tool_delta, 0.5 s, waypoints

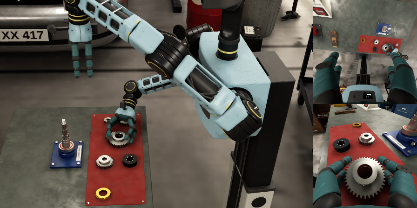R -121 1249 1468, -24 50 -83, -96 0 28, 57, tips 19 -37 131, 19 36 131, -19 52 130, -19 -52 130. L -199 721 1190, 0 100 0, -16 0 99, 112, tips 19 66 131, 19 -66 131, -19 -66 131, -19 66 131. Base. Camera 1278, 2 59 81, 100 -3 0

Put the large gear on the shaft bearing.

R510501492500500500512t500494500i500506500m500460495r500540495 L500501500500500500500 B500500500
